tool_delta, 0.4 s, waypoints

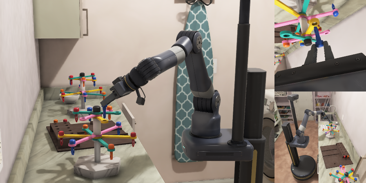R -121 323 1432, -73 62 29, -39 -3 -92, 21. Base. Camera 633, 0 19 98, 100 0 0

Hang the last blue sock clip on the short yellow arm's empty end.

R520500515501500501479 B500500500
